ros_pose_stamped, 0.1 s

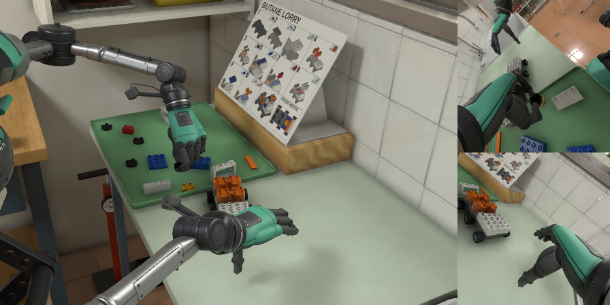R 567 -95 64, 26 28 -92, 77 52 38, 96, tips 15 -12 123, 21 106 124, 4 106 125, -13 107 122, -28 104 102. L 445 212 61, 0 0 -100, -25 97 0, 7, tips 18 -30 107, 18 -62 109, 7 -44 67, -10 -41 60, -21 -41 54. Base. Camera 391 -802 674, 14 86 -49, 99 -16 1
right_pose: {position: {x: 0.5669, y: -0.0949, z: 0.0638}, orientation: {x: 0.453, y: 0.869, z: 0.190, w: 0.051}}
right_gripper: {position: 0.0960}
right_thumb: {thumb_x: 0.0150, thumb_y: -0.0120, thumb_z: 0.1231}
right_index: {index_x: 0.0211, index_y: 0.1057, index_z: 0.1242}
right_middle: {middle_x: 0.0040, middle_y: 0.1063, middle_z: 0.1253}
right_ring: {ring_x: -0.0125, ring_y: 0.1067, ring_z: 0.1216}
right_little: {little_x: -0.0281, little_y: 0.1044, little_z: 0.1022}
left_pose: {position: {x: 0.4455, y: 0.2125, z: 0.0607}, orientation: {x: 0.125, y: -0.992, z: -0.002, w: 0.002}}
left_gripper: {position: 0.0075}
left_thumb: {thumb_x: 0.0181, thumb_y: -0.0303, thumb_z: 0.1067}
left_index: {index_x: 0.0180, index_y: -0.0616, index_z: 0.1090}
left_middle: {middle_x: 0.0067, middle_y: -0.0439, middle_z: 0.0669}
left_ring: {ring_x: -0.0098, ring_y: -0.0414, ring_z: 0.0599}
left_little: {little_x: -0.0215, little_y: -0.0408, little_z: 0.0539}
base: {forward: 0.0000, left: 0.0000, turn_left: 0.000}

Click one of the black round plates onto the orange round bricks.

right_pose: {position: {x: 0.5671, y: -0.0952, z: 0.0645}, orientation: {x: 0.453, y: 0.869, z: 0.191, w: 0.051}}
right_ring: {ring_x: -0.0126, ring_y: 0.1067, ring_z: 0.1216}
left_pose: {position: {x: 0.4895, y: 0.1870, z: 0.0734}, orientation: {x: 0.086, y: -0.996, z: -0.005, w: -0.001}}
left_gripper: {position: 0.0000}
left_thumb: {thumb_x: 0.0178, thumb_y: -0.0327, thumb_z: 0.1050}
left_index: {index_x: 0.0188, index_y: -0.0571, index_z: 0.1069}
left_middle: {middle_x: 0.0067, middle_y: -0.0438, middle_z: 0.0672}
left_ring: {ring_x: -0.0098, ring_y: -0.0414, ring_z: 0.0589}
left_little: {little_x: -0.0214, little_y: -0.0407, little_z: 0.0546}
base: {forward: -0.0001, left: 0.0000, turn_left: 0.000}
